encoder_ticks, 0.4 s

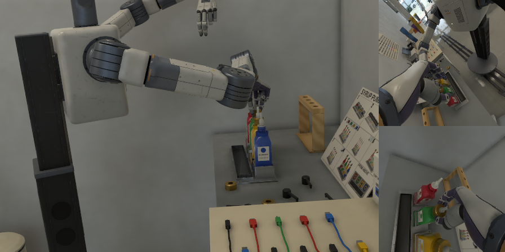R joints 71 14 -74 79 51 -64 30, 635 52 198, 0 0 -100, 83 56 0, 30, tips 15 23 124, 24 67 125, 6 69 125, -10 43 56, -22 42 51. L joints 117 41 -98 65 143 -107 -83, 530 239 493, 0 0 -100, 50 87 0, 50, tips 15 -14 124, 24 -79 125, 6 -79 125, -10 -40 66, -22 -39 59. Torso joints 729. Base. Camera -142 -1372 587, 32 91 -26, 93 -36 -9
2851,2208,1201,2948,2633,1325,2391,30,15,23,124,24,67,125,6,69,125,-10,43,56,-22,42,51,3378,2515,931,2791,3677,836,1100,50,15,-14,124,24,-79,125,6,-79,125,-10,-40,66,-22,-39,59,729,0,0,2048

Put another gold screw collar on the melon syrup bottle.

2836,2089,1204,2905,2388,1034,2911,15,18,53,115,22,54,121,5,54,120,-10,43,56,-21,41,51,3377,2514,930,2788,3677,835,1098,50,15,-14,124,24,-79,125,6,-80,125,-10,-40,66,-22,-39,59,729,0,0,2048
